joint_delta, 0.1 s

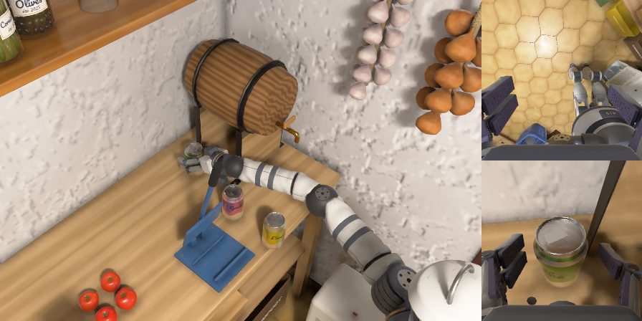R joints 123 69 65 42 -120 -34 49, 508 -798 83, 53 -71 -47, -80 -60 0, 100. L joints 170 38 69 84 -45 -113 47, 344 220 288, 0 0 -100, 0 -100 0, 120. Torso joints 396. Camera 462 246 1137, -7 -69 -72, -100 8 2

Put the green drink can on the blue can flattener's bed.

R495500498498503505501500 L499500500499500500500500
